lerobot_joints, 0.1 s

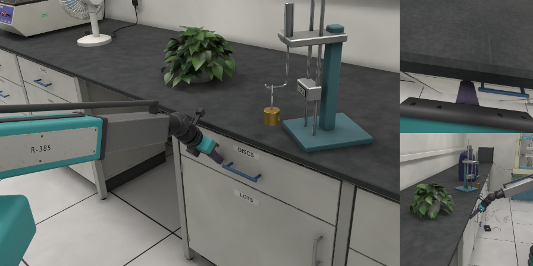R joints 30 70 245 -19 -32 -152, 793 -480 39, 45 -46 -76, -71 -71 0, 0. Torso joints 587. Camera -469 -459 792, 89 3 -45, 0 -100 -6
{"j1.pos": 29.9, "j2.pos": 69.7, "j3.pos": 244.5, "j4.pos": -18.7, "j5.pos": -32.0, "j6.pos": -152.3, "grip.pos": 0, "t1.pos": 587.0}

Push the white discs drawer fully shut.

{"j1.pos": 29.5, "j2.pos": 69.9, "j3.pos": 225.9, "j4.pos": -19.9, "j5.pos": -31.6, "j6.pos": -151.1, "grip.pos": 12, "t1.pos": 587.1}
